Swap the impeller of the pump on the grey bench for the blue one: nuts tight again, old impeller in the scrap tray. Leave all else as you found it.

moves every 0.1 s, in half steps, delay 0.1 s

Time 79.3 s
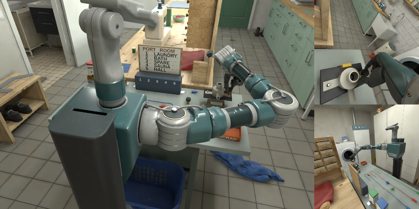C536 R590641477500600500570500571010t516529624i516565625m507543570r490540563l479540556e593603378

R499498498502392499500m500500497l500500498e511500445
R500496500502398500500t500519494m500500497r500500497l500500498
R500496500502402500500
R498496500502402500500i502481493m500500497r500501497l500501498
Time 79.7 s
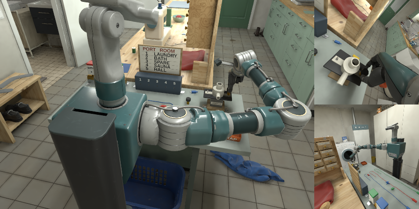C536 R590641477500600500514500599009t517530624i516565625m507543567r490540560l479540554e595603371

R498496500502402500500t500514496i501486496m500500498r500500499
R498496500502398500500t500504499i500496499m500500501r500500501l500500501
R498496501504408501500t500499500i501500500e486504560
R498496501502476500500t499498500i501501500
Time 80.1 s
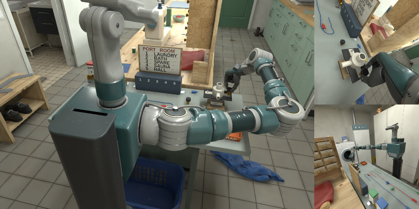C536 R590641477500600500442500581011t518528624i516566625m507543566r490540559l478541554e593605379

R498496500500552500500i501502500
R497498495500592502500t499500500i500502500
R495498497500598502500
R496500499500598502500
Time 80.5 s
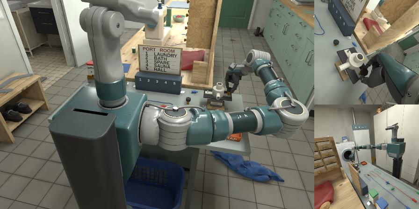C536 R590641476500600500487500599014t517526624i517568625m507543567r490540560l478541554e595603371

R498500501500598500500
R498500500500598500500t499499500m500500503r500500502l500500501
R496498499498604501500i499500500m500500505l501498503e495490540
R496498499498610501500t498503500i499498500m500500507r500500506l501499505
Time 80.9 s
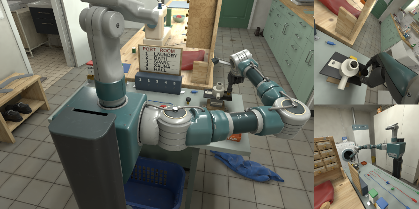C536 R590641477500600501545499589015t517526625i516568625m507543569r490540561l478540555e595603372

R496498499498612500500i499497500
R497500497498580500500t499501500i499499500l500500503
R499500498498500500500t500508498i500494499m500501500r500501500l500500501
R501498496500428500500t501515495i502487496m500500497r500500497l500500498
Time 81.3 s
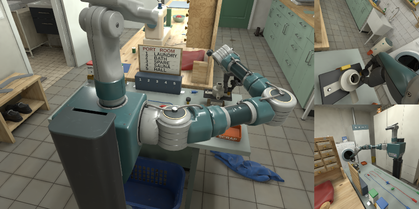C536 R590641478500600501586500552012t515528624i515566625m507543574r490540566l479539560e592602383

R501498494500394498500t501516495i502486495
R501496496502390499500t500517495i502485495m500500497r500500497l501500497
R500496498502396499500t499518494i503483494m500500497r500500497l501501497e508498457
R502496499502400500500t499519494i503482494m500500497r500500497
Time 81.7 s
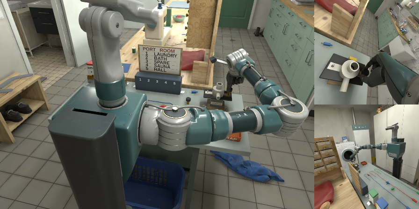C536 R590641477500600500537500593009t517530624i515565624m507543571r490540562l479539557e594603373

R502494499502402500500m500500497r500500497l500500498
R502494500504402501500t498517495i502483495l500500498
R500494500504400499500t499508498i501492498m500500499r500500499l500500499
R500494500504396499500t500500499i500501500m500500502r500500501l500500501
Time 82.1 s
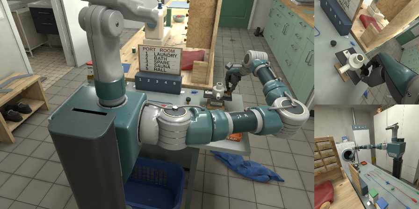C536 R590641476500600500470500596009t518530624i516565625m507543567r490540559l479540554e594603372

R500494502504444501500t500499500i500501500m500500502
R500496502501524502500t499499500i500501500e504494482
R499496498500580500500r500500501
R497496495500596500500
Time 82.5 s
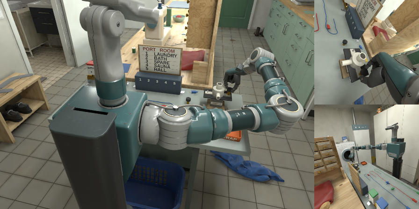C536 R591641477500600500463500593013t518528624i516567625m507543569r491540561l479540555e594603374

R496498499500594502500
R496500501500594502500
R496500499500596502500
R496500499500602500500i500499500
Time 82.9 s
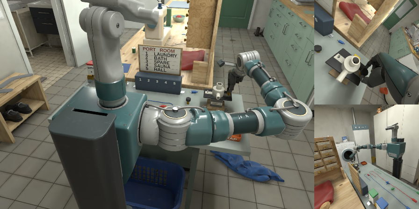C536 R590641476500600501528500596013t517527624i516568625m507543569r491540561l479540555e595602371

R498500500498608500500t498499500i499500500m499500505r499500505l500499505e491492553
R498498500498612500500t498501500
R496498499498606500500t499510498i501492498m500500502r500501502l500500502
R496500499498542500500t501518495i502484496m500500497r500501497l501500498
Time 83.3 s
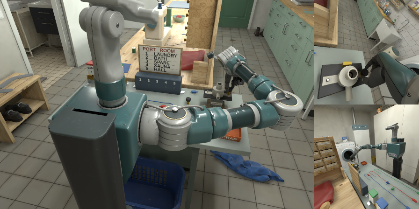C536 R590641477500600501586499551012t515528624i515567625m506543573r490540565l478539559e592601383

R499500498498460500500t502521493i503481494r500500497
R501498494500406500500m500500497r500500497l501501497
R501498496500390500500t503521493i503482494m500500497r500500497l501501497e517500430
R500498498500392498500t501520494m500500497
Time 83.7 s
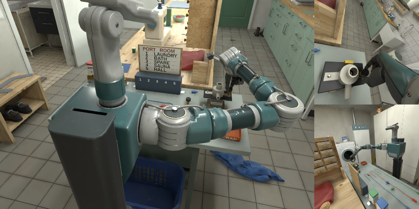C536 R590641477500600500553500585009t516530624i516565625m506543569r490541561l479540555e594602374

R500498500502398499500m500500497r500500497l500500498
R500498500502404500500
R500496500502406500500t500520493m500500497r500501497l500500498
R500496500502404500500t499514496i501487496m500500498r500501499
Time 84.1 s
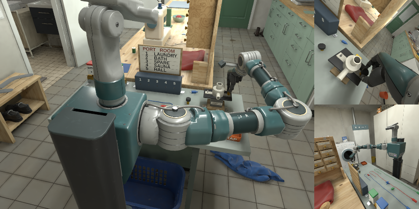C536 R590641476501600500488500599009t517530624i516565625m506543566r490541558l479540553e595603371

R500496500502400500500t500504499i500496499m500500501r500500501l500500501e490508551
R498496501504410501500t500499500i500501500
R498496501501476502500t499498500
R498498500500550502500i500501500
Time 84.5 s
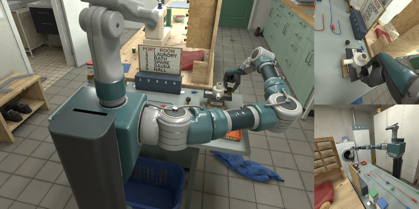C536 R590641477501600501439500579012t518528624i516566625m506543566r490541559l478540554e593604379

R497498495500590500500i500501500
R495498497500596500500
R496498499500594502500i500499500e505488479
R498500500500596502500
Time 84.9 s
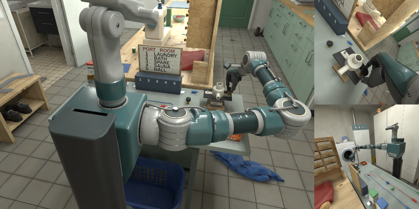C536 R590641477500600500502500600013t517527624i516567625m506543567r490541559l478540554e595602370

R498500500500598502500
R496500499500604500500
R498498500498608500500t498500500i499501500m500500508r500500507l500499506e490496559
R498498500498612500500t499509498i500493499m500500506r500500506l500499505
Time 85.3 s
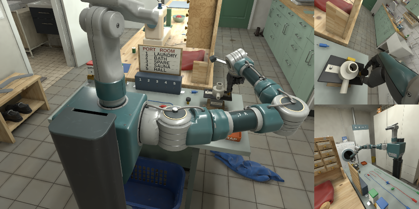C536 R590641477500600501567500574013t516527624i516567625m506543568r490540561l478539555e594601377

R496498499498588500500t501517495i502485496m500501502r500500501l501500501
R496498499500512500500t503522493i503481494m500500497
R499498498500438500500t504520494e513498454
R500498498500402500500t505521494i503482494m500500497r500500497l501500498
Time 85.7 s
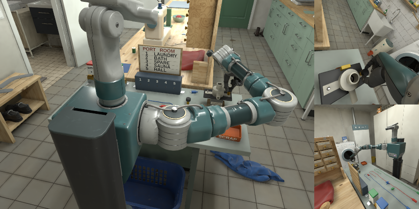C536 R590641477500600501578500563010t514529624i516565625m506543570r490540562l479539557e593601380

R498498500500396500500t503521494m500500497l500500498
R498498500500398500500m500500497r500500497l500500498
R498498500502400500500m500500497r500500497l500500498
R498498500504404501500
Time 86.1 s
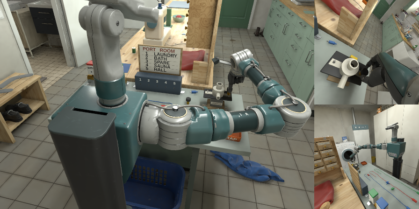C536 R590641477500600499518501598009t515530624i517565625m507543566r491540559l479539554e595601371

R496498499504404499500t501517495i501484495m500500498l500500498
R496496501502402499500t500507498i500493498m500500501r500501500l500501500
R496496501502402499500t500499500i501500500r500500501l500500501e490506553
R496496501502428500500t500499500i501501500
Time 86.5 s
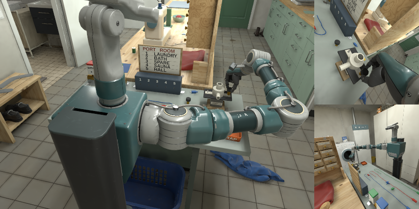C536 R590641477500600500453500588011t516528624i516565625m507543566r491541558l479540553e594603376

R496496499502464500500t500499500i501502500
Ri500502500
Ri500501500
R497498497500502500500t499502499i500499500
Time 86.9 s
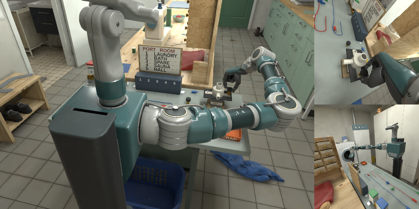C536 R590641477499600501439499579015t516526625i517567625m506543566r491540559l479539554e593603380

R499500498498530500500t499502499
R499500498498566500500t499502499
R497498497498590500500
R497498497500596500500t499502500
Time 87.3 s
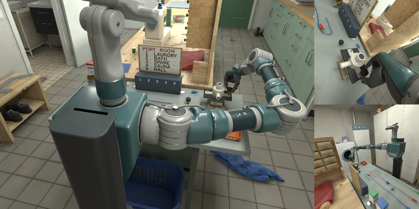C536 R590641477500600500473500596013t515527624i517567625m506543566r491540559l479539554e594602373

R496498499500596500500
R498500500500596500500t500501500e502490500
R498500500498598500500
R498500500500602500500t501501500i500499500
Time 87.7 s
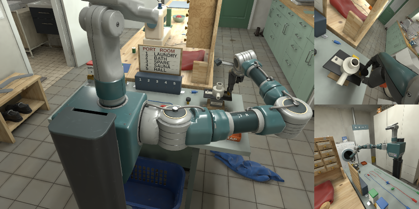C536 R590641477500600500539500592013t514527624i517567625m506543566r491540559l479539554e595601372

R496500499500604502500t501502500i498500500m500500508r499500507l500500506
R496500499498604501500t502510498i500492498m500500506r499500506l500500504
R496498499498580500500t502518495i501485495m500501502r499501501l500501501
R496498499499506498500t503521494i503482494m500500497r500500497l501501497
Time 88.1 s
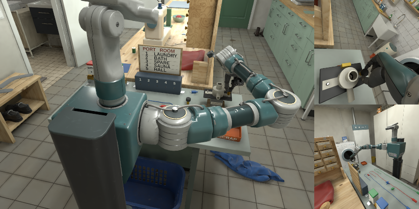C536 R590641477500600501588500548011t513528624i516565625m507543571r490540564l478540558e592601384

R499498498500432500500t504520494r500500497
R501498496500396500500t505520493i502482494m500500497r500500497l501501498
R499498498502392500500m500500497l500500498
R498498500502396499500t501520494i502482494m500500497r500501497l500500498
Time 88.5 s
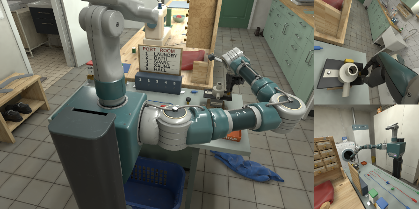C536 R590641477500600500556500583010t516529624i515565625m507543568r490540560l479541555e594602376

R498496500502402500500e506494475
R498496500502406500500m500501497r500501498l500501498
R498496501502408500500
R496496499502406499500t500511497i502490497m500500499l500500499
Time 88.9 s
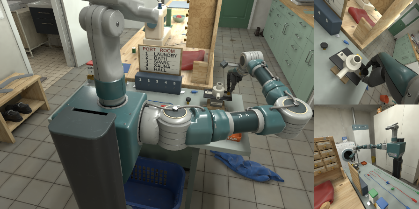C536 R590641477500600500483500598010t516529624i516565625m507544564r490541557l478541552e595602372

R496496499502400499500t500501500i500499500m500499502r500500501l500499501
R496496499502426500500t500499500i500501500
R496496499502500500500t500499500i500501500e502494500
R497498497500568500500t499500499i500502500
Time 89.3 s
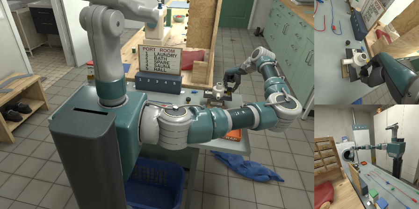C536 R590641477500600501445500583014t517526625i516566625m507543566r490541558l478540553e593603378

R497498495500594500500i500501500
R497500497500594502500i500499500
R498500500498592501500
R498500500500594502500
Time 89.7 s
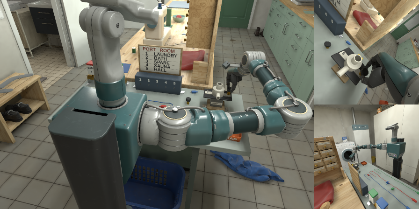C536 R590641477500600500507500600013t516527624i516567625m507543566r490541558l478540553e595601370

R496500499500596500500
R496500499498604500500
R496498499498610500500t499502500i500498500m500501508r500499508l501499507e485492562
R496498499498612500500t500510498i501490498m500501506r500499506l501499505
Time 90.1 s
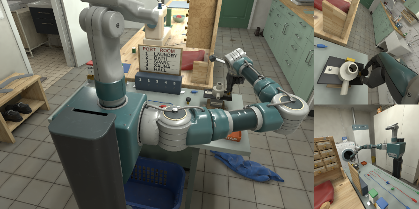C536 R590641477500600501570500571013t516527624i516566625m507543568r490541560l478540554e593600378

R497498497500572500500t501518495i502483495m500501501r500500501l501500501
R499498498500490500500t502520494i502482493m500500497
R499498496500422500500t504520494i503481493
R499498496500394500500m500500497r500500497l501501498
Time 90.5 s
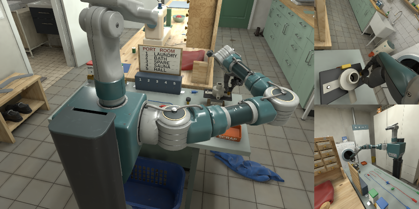C536 R590641477500600501574500567010t516529624i515564624m507544569r490541561l479540556e593600378

R499498498500392498500m500500497l500501498
R498498500502398499500m500500497r500500497l500500498
R498498500502404499500m500500497r500501497l500500498e505498481
R498496500502406500500
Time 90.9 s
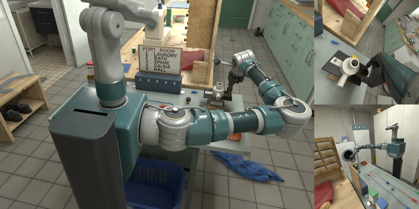C536 R590641477500600500520500598010t516529624i516564625m507544565r490541559l479540553e595601371

R498496500502406500500t501518494i502482494m500501498
R498496500502404500500t500509498i500491498m500501500
R496496499502398500500t499500500i500501500m500500501r500499501l500500501
R496496499502438500500t499499500
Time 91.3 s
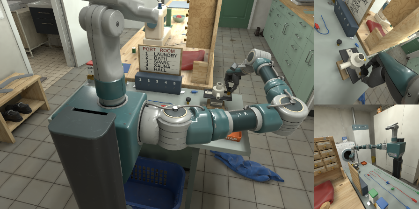C536 R590641477501600500447500585012t517529624i515566625m507544564r490541557l479540552e593603377

R496498499501516502500t499499500i501501500e505492489
R499498498500578502500
R497498495500596502500
R496498499500594500500
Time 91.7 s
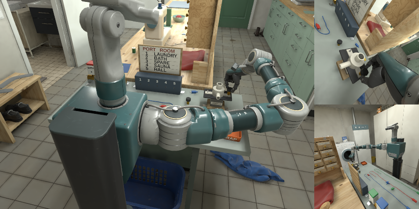C536 R590641476500600500478500598014t516527624i516567625m507544565r490541558l478540553e595601372

R496500499500592502500
R498500500500594502500
R498500500500598500500
R496498499498604500500t499500500i499501500m500499503r500500502l500499502
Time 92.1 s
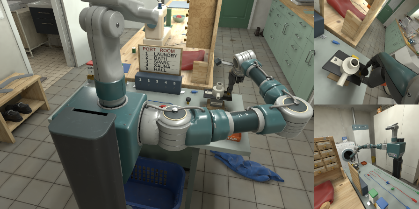C536 R590641477500600501542499591014t516527624i516567625m507544565r490541558l478540553e595600372

R496498499498610500500t499505499i499496499m499500509r500500507l501499506e484490568
R496498499498612500500t500513497i501488497m499500506r500500505l501499504
R498498500500558500500t502520494i503481494m500501500r499501500l500501499
R498498500500474500500t503520494m500500497r500500497l501500497
